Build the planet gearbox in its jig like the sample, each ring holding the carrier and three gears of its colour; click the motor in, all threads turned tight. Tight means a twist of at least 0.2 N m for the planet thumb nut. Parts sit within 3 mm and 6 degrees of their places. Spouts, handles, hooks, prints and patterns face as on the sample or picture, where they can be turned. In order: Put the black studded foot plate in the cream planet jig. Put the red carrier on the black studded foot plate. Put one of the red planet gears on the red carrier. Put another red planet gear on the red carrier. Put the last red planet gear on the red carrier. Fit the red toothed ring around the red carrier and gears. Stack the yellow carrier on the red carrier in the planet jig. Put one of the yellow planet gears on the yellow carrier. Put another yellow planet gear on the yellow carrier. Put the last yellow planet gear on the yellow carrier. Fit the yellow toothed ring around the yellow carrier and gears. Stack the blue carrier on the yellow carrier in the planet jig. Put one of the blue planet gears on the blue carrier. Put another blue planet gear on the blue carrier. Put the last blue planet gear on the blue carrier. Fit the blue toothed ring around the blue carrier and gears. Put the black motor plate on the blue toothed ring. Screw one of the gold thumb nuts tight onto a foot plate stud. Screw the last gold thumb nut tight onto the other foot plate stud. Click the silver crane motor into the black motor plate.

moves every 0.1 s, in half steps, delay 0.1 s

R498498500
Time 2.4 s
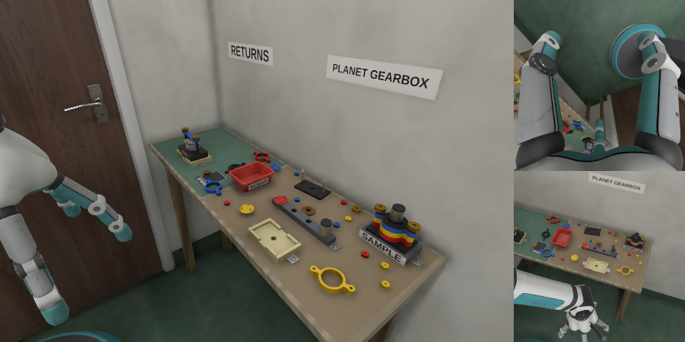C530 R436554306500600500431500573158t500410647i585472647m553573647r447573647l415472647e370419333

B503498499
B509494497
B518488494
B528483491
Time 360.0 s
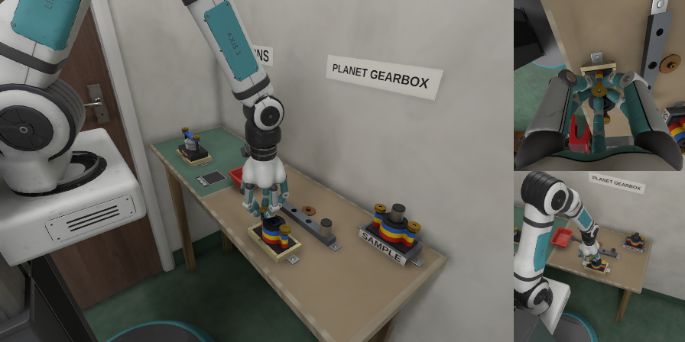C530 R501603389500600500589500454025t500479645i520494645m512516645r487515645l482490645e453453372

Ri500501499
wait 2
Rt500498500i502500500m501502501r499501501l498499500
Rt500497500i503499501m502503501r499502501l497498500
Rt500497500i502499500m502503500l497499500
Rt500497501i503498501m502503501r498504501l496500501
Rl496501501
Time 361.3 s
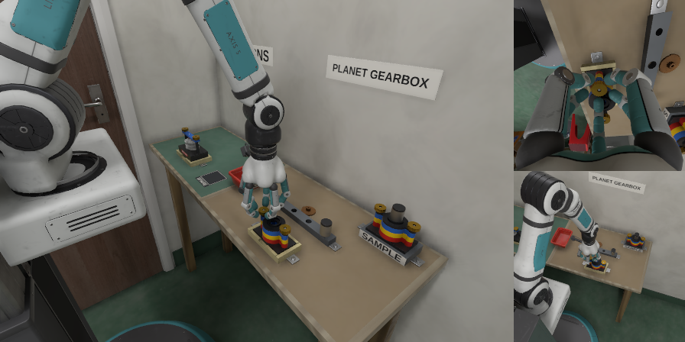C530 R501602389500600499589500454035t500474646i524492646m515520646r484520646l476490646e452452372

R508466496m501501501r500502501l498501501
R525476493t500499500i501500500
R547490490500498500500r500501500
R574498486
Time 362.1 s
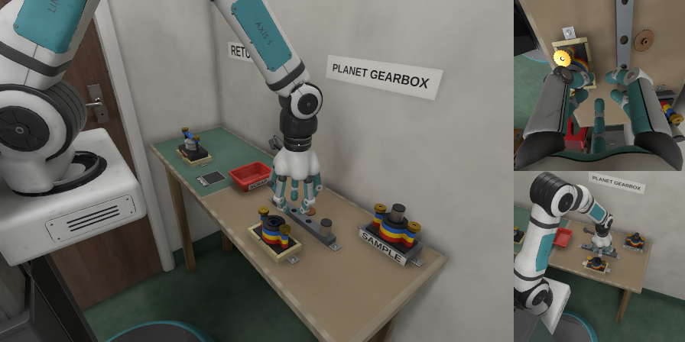C530 R519596386500600500589500455039t500472646i527492646m516522647r484522646l474491647e459456369

R571518487500498500500
R545524491
R525520495
R507512498
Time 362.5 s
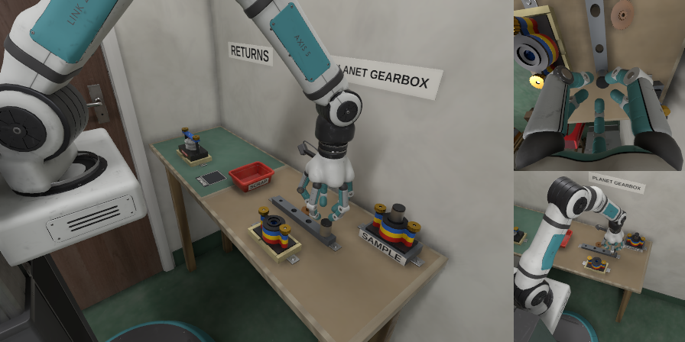C530 R537599383499600500590501457039t500472646i527492646m516522647r484522646l474491647e469464369

R503502499
hold
R498498499
hold
hold
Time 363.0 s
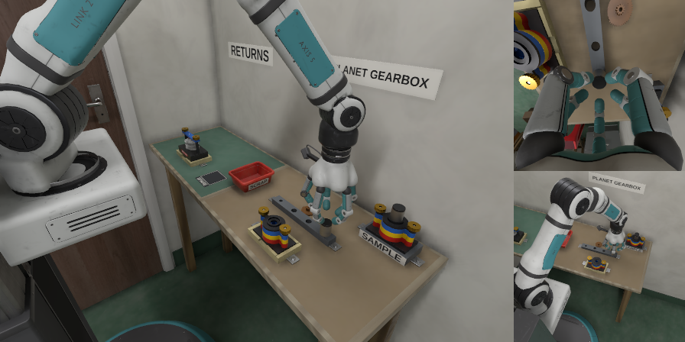C530 R539601383500600500590500457039t500472646i527492646m516522647r484522646l474491647e471465369

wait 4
R499500497
R499508497
R499518497
R498528499
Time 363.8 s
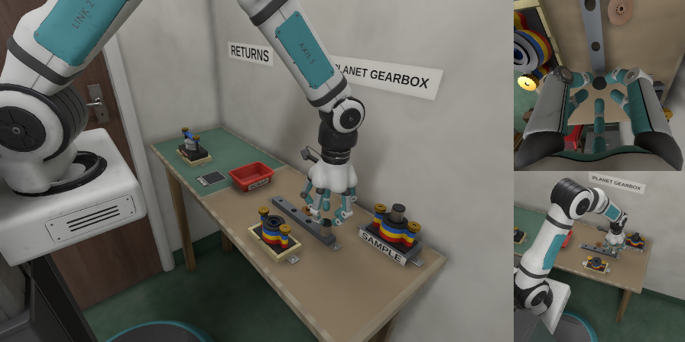C530 R539602382500600500590500457039t500472646i527492646m516522647r484522646l474491647e471465369

R498532499
R499528497501498498500
R499516497t500501500i498500500m499498500r501499500l502501500
R498508499t500505500i495501500m497495500r503496500l505502500
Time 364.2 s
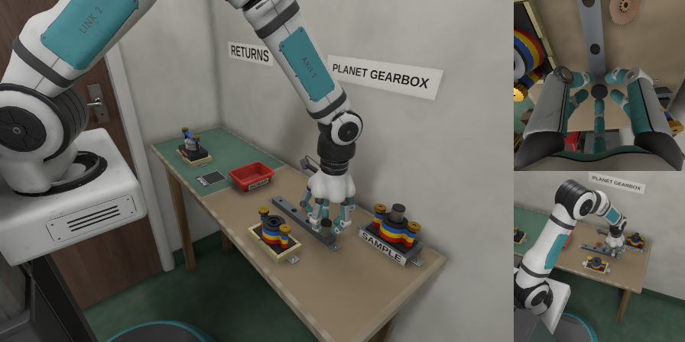C530 R540609382500600500590500457039t500472646i527492646m516522647r484522646l474491647e474468369

R498506499t500508500r505493500
Rt500504500i495501500m496495500r503496500l505502500
Rt500505500i495502500m496496500r503496500l505502500
Ri495502500r502497500
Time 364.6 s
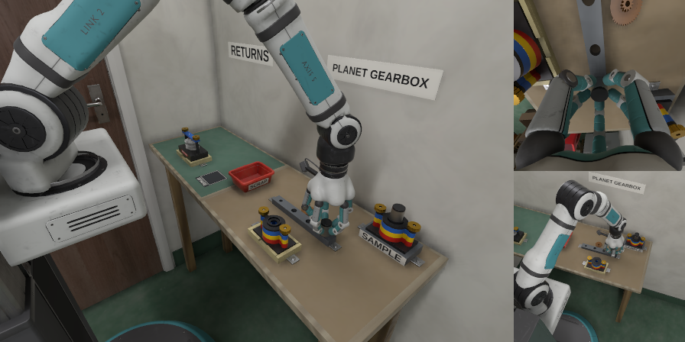C530 R539610382501600500590500457028t500479646i522493647m513518647r487518647l479493647e475469369

Rt500502499i497501498m497496497r502496498l504501498
Rt500506497i492503495m494491494r506492495l509503495
Rt500510494i487504492m491487491r509488491l514505491
hold
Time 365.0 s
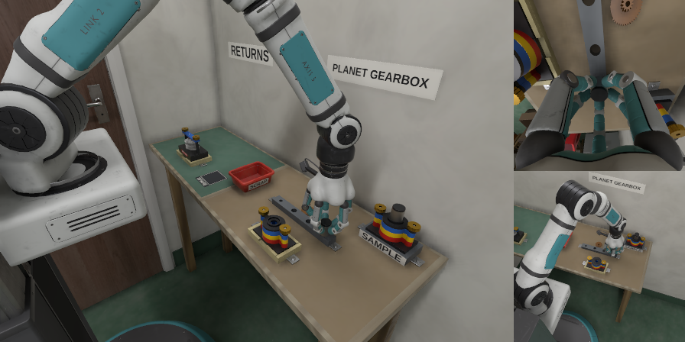C530 R539610382501600500590500457023t500480646i519494646m512515646r489516646l481493647e475469369

Rm491489492r508489493
hold
R498490499
R498478499
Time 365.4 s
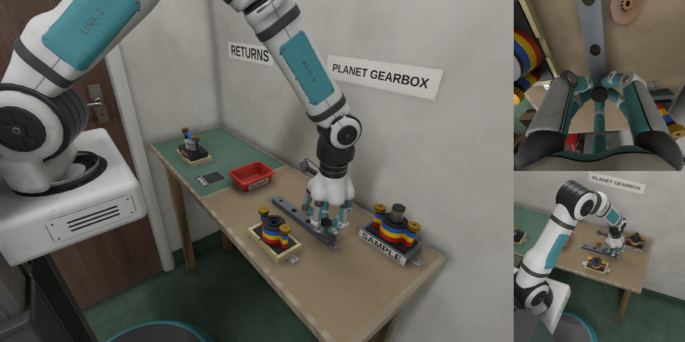C530 R539610382501600500590500457022t500480646i519494645m512515646r489516646l482494646e475469369

R498456499
R494436498
R480422498
R463424496
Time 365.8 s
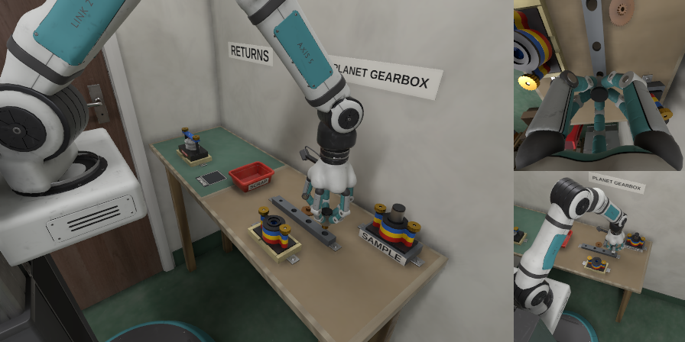C530 R539602382501600500590500457022t500480646i518494645m512515646r489516646l482494646e470465368

R441444495
R423466496
R411484494
R410494494
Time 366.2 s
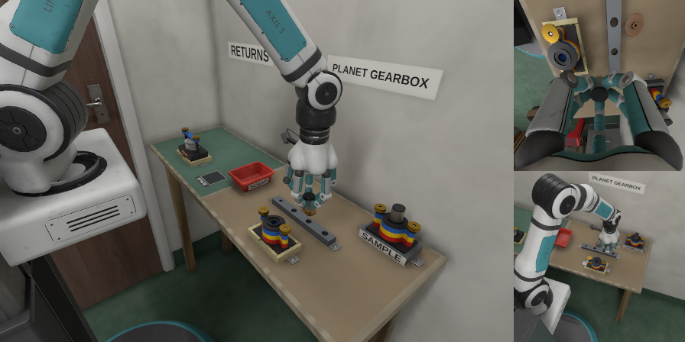C530 R525590382501600500590499457022t500480646i518494645m512515646r489516646l482494646e457454367

R418500494
R434502495499500502500
R457510497
R475514498
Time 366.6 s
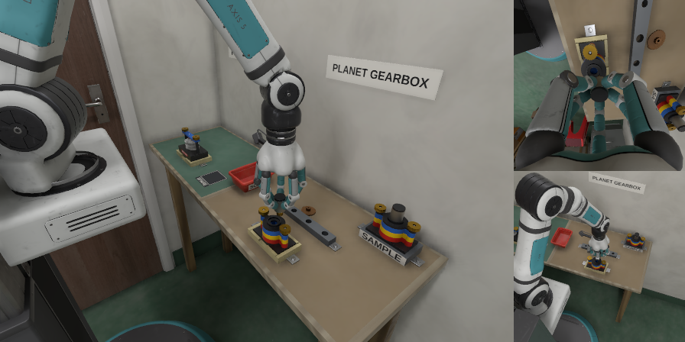C530 R509590381501600500590499457022t500480646i518494645m512515646r489516646l482494646e447449365

R490510499
hold
hold
hold
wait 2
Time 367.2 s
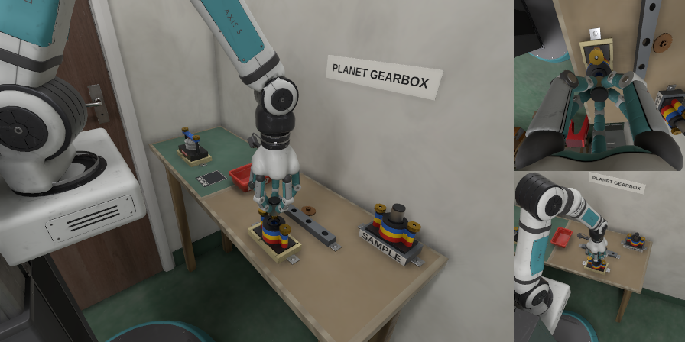C530 R507592381500600500590500457022t500480646i518494645m512515646r489516646l482494646e447449366

hold
R499500497
R499504497
R497508497
R497510497i489504494m491490493r507488493l513503493
R499510497
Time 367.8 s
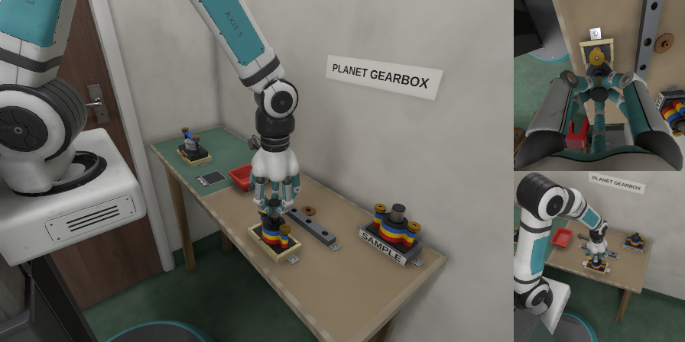C530 R507594381500600500590500457022t500480646i518494645m511515646r489516646l482494646e448449366

R500508500
R500508500
R498508499
R499510497
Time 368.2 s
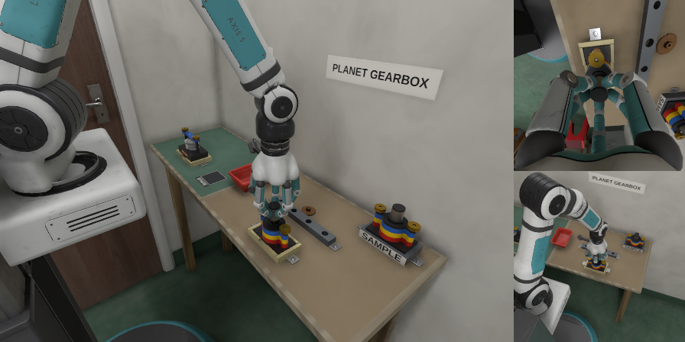C530 R507596381500600500590500457022t500480646i519494645m511515646r489515646l482493646e450450366

R499510497
R499510497
R498508499
R498506499
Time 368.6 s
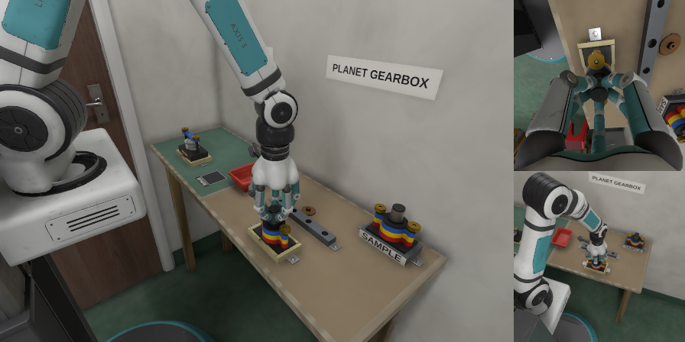C530 R507598381500600500590500457022t500480646i519494645m511515646r489515646l482493646e452451367

Ri489503494r507489493l513505493
hold
hold
R499500497t500513492i485505491m489487490r510486490l517506490
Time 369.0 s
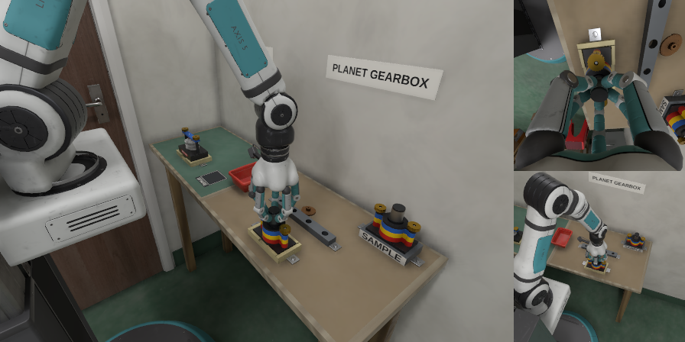C530 R507599381500600500590500457022t500480646i518494645m511515646r489515646l482494646e452452367

R499502497t500522486i473508482m482476480r517476480l528510480
R499504497t500528480i466511472m477470470r522469470l536512470
R499508497i466511472
R499510497r522469470l536512470
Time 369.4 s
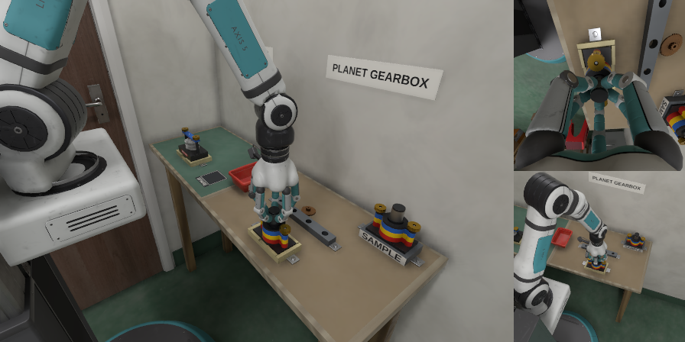C530 R507599381500600500590500457021t500482645i517494645m511515645r489515645l482494645e453452367

R499512497i467510473m478470471
R498514499
R498516499
R499518497t500526482i466511472m478469469
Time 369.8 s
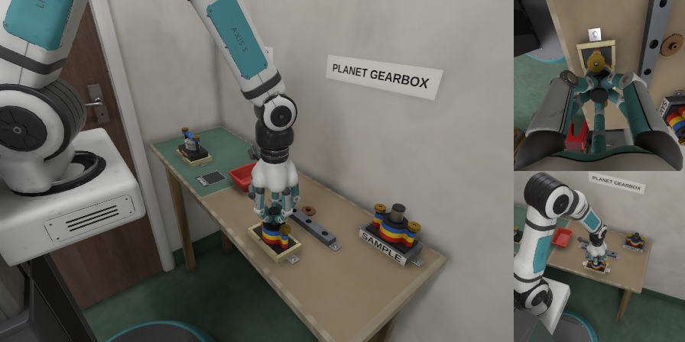C530 R507600381501600500590499457021t500482644i517494644m511515645r489515645l482494645e453452367

R499520497
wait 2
R499514497
R499508497
R499504497
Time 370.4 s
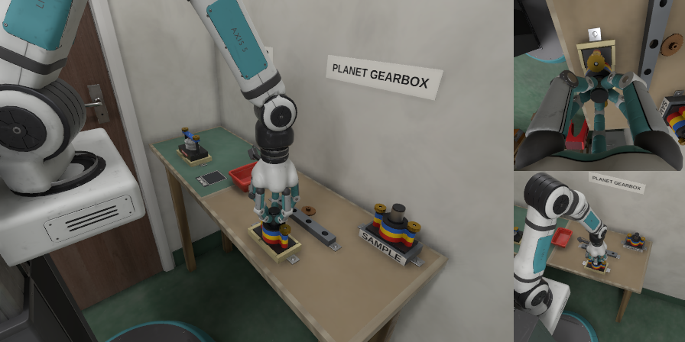C530 R507600381500600500590499457021t500482645i517494644m511515645r489515645l482494645e453452367

R499500497
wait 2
R499498497t500514492i481506488m487482487r512483487l520507487
Rt500500501i499500500m500499500r500499500l501500500
R498496499t500499500i501500500m500501500r500501500l499500500
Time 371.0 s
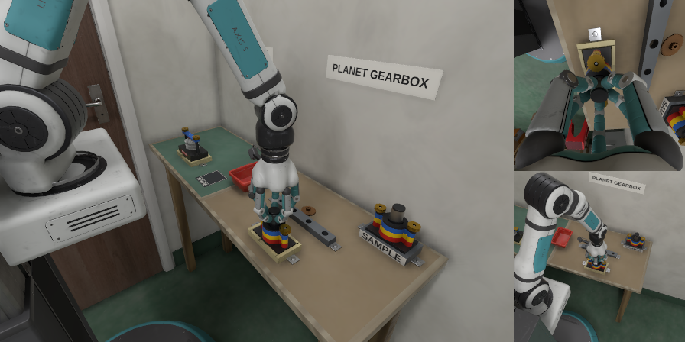C530 R507600381500600500590500457021t500481645i518494645m511515645r489515645l482494645e453452367

hold
Rt500500499i500500499m500500499r500500499l500500499
Rt500500499i500500499m500500499r500500499l500500499
Rt500498499i501499499m501501499r499501499l499499499
hold
R501496498
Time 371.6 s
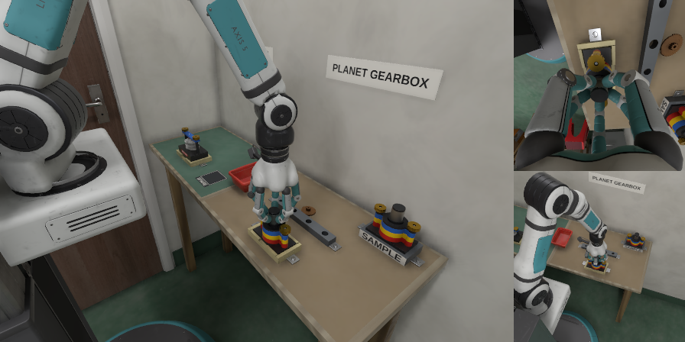C530 R507599381500600500590500457028t500478645i520493644m513518645r488518645l479493645e453452367

R499490497t500495501i505499501m504505501r497504501l495499501
R499478497t500491501i509497501m506508501r494508501l491497501
R498454499t500492502i509497502r494507501l491497501
R498432499t500494501m504505501r496505501
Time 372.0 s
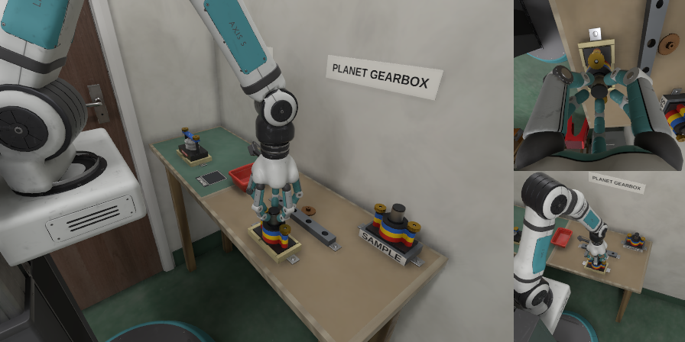C530 R507597381500600500590500457037t500473645i524492645m516521646r485521645l475492646e451451367

R498422499i504499501
R499426497l498500501
R501446498
R499468497
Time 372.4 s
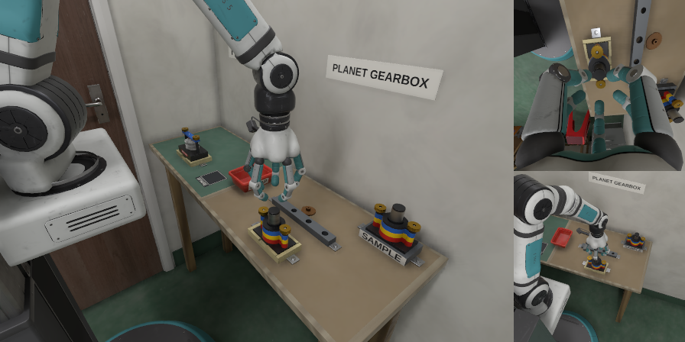C530 R507581381501600500590500457049t500467646i531490646m519526647r481526646l469490646e439446364

R500486500
hold
hold
hold
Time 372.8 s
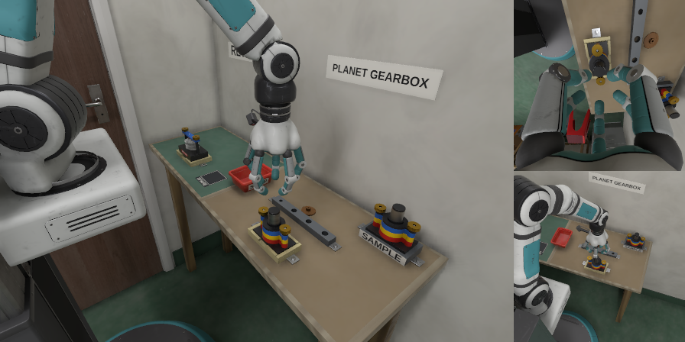C530 R507578381500600500590500457049t500467646i531490646m519526647r481526646l468490647e436445363

hold
hold
hold
hold
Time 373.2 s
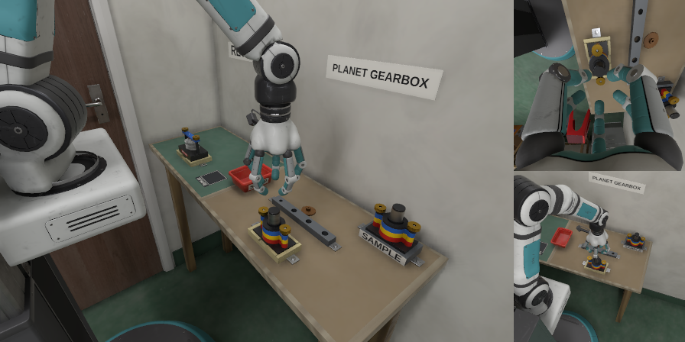C530 R507578381500600500590500457049t500467646i531490646m519526647r481526646l468490647e436445363

R499498497
hold
hold
hold
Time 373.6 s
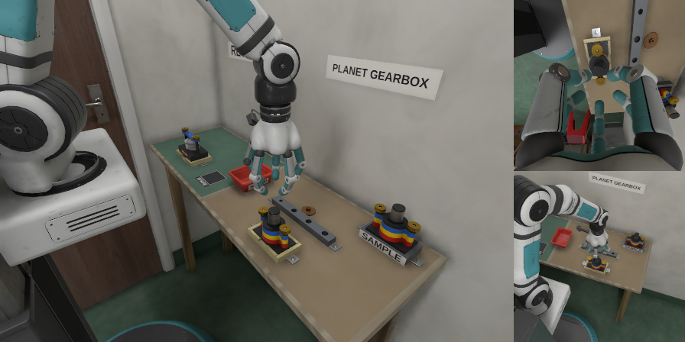C530 R507578381500600500590500457049t500467646i531490646m519526647r481526646l468490647e436445363

done
